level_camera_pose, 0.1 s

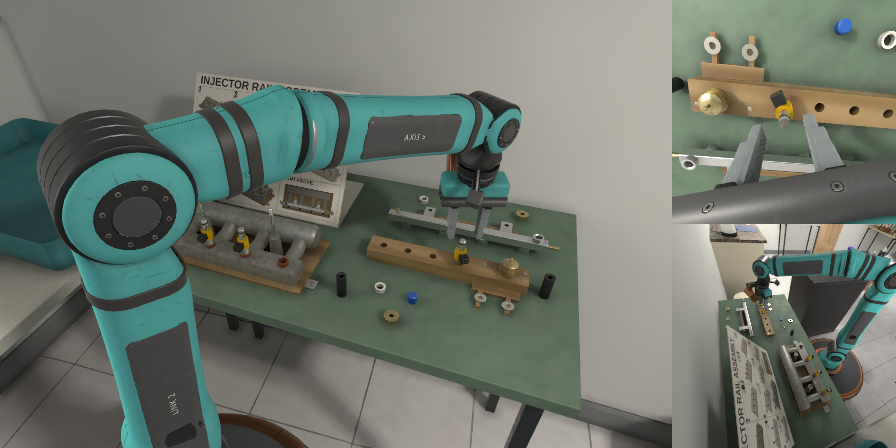R 229 563 674, 0 100 0, -100 0 4, 41. Camera 671, -2 62 78, 100 3 0
R557641419500600500400500504041

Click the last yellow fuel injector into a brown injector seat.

R557644419500600500400500506041
